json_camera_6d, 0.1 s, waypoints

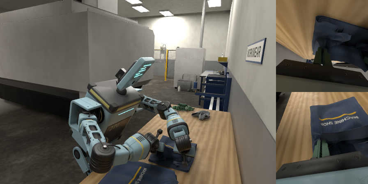R 130 368 1129, 30 49 82, 91 10 -39, 3. L 285 383 1059, 27 59 76, -91 -10 40, 7. Base. Camera 1449, 2 -98 -20
{"right": {"position": [0.130, 0.368, 1.129], "rotation": [0.276, -0.866, 0.417, 0.914, 0.102, -0.393], "gripper": 0.003}, "left": {"position": [0.285, 0.383, 1.059], "rotation": [-0.308, 0.804, -0.509, -0.913, -0.099, 0.395], "gripper": 0.007}, "base": [0.000, 0.000, 0.000]}

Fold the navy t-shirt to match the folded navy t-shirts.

{"right": {"position": [0.128, 0.368, 1.130], "rotation": [0.280, -0.862, 0.423, 0.914, 0.105, -0.392], "gripper": 0.015}, "left": {"position": [0.287, 0.383, 1.059], "rotation": [-0.308, 0.804, -0.509, -0.913, -0.099, 0.395], "gripper": 0.015}, "base": [0.000, 0.001, 0.000]}
